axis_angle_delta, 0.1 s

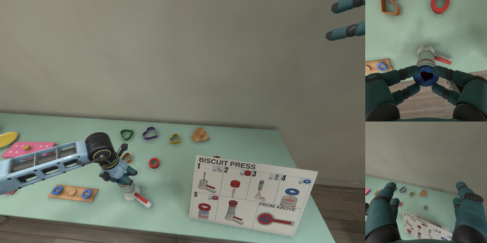R 401 -300 683, 83 23 -50, 22 -97 -9, 112, tips 19 -66 131, 19 66 131, -19 66 131, -19 -66 131. L 373 242 163, 0 0 -100, -25 -97 0, 20, tips 19 18 109, 19 -18 109, -19 -18 109, -19 18 109. Base. Head 0 45. Camera 133 -1 731, 71 0 -71, 0 -100 0

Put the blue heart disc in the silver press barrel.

right position: 0.0 0.0 0.0
left position: 0.0 0.0 0.0; rotation: -0.25 0.96 -0.09 0.2; gripper: 2.0; thumb: 0.0 0.1 0.0; index: 0.0 -0.1 0.0; middle: 0.0 -0.1 0.0; ring: 0.0 0.1 0.0
base: 0.0 0.0 0.0
head: -0.1 -0.1
